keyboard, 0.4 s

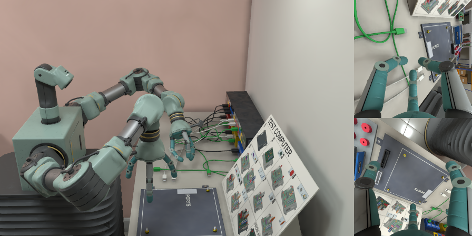R -81 641 960, 0 100 0, -2 0 100, 142, tips 0 -82 147, 71 41 147, -71 41 147. L 35 744 1286, 22 67 -70, 25 -74 -63, 28, tips 0 22 146, 20 -11 147, -18 -10 146. Base. Camera 805, 0 41 91, 100 0 0

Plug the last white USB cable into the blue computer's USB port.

L> a32 f6 s8 k4 e14 l2 x1
